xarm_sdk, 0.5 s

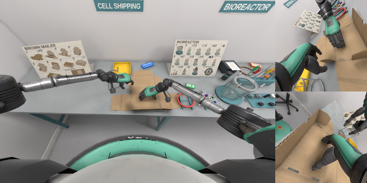R 438 -83 15, 9 3 -100, -5 100 2, 96, tips 15 -12 123, 21 106 124, 5 106 125, -13 107 122, -28 104 102. L 494 71 108, 18 -9 -98, -40 90 -16, 32, tips 15 -15 125, 15 -79 126, 6 -44 74, -10 -41 66, -22 -39 60. Base. Head 0 54. Camera 80 0 640, 57 0 -82, 0 -100 0
right.set_servo_cartesian([438.3, -83.0, 14.6, 178.7, 5.4, -177.2])
right.set_gripper_position(850)
right.move_thumb(14.8, -12.1, 123.0)
right.move_index(20.8, 105.9, 123.8)
right.move_middle(4.7, 105.7, 124.8)
right.move_ring(-12.6, 107.0, 122.0)
right.move_little(-28.2, 104.2, 102.3)
left.set_servo_cartesian([493.9, 71.3, 107.9, -170.7, 7.1, -154.8])
left.set_gripper_position(282)
left.move_thumb(14.9, -14.8, 124.6)
left.move_index(15.2, -79.5, 125.7)
left.move_middle(6.4, -43.8, 73.9)
left.move_ring(-9.8, -40.5, 65.6)
left.move_little(-21.6, -38.7, 59.9)
base.move(0.0, 0.0, 0.0)
head.move(0.0, 54.3)

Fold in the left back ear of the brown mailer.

right.set_servo_cartesian([436.9, -85.8, 2.9, 180.6, 4.9, -177.3])
right.move_thumb(15.1, -12.3, 123.4)
right.move_index(20.8, 106.1, 123.7)
right.move_middle(1.7, 107.6, 126.9)
right.move_ring(-12.5, 106.3, 121.9)
right.move_little(-27.7, 104.5, 101.9)
left.set_servo_cartesian([540.4, 70.9, 91.1, -170.1, 9.7, -173.7])
left.move_thumb(15.0, -14.6, 124.6)
left.move_index(15.3, -79.5, 125.7)
left.move_ring(-9.8, -40.7, 65.1)
left.move_little(-21.3, -38.6, 59.8)
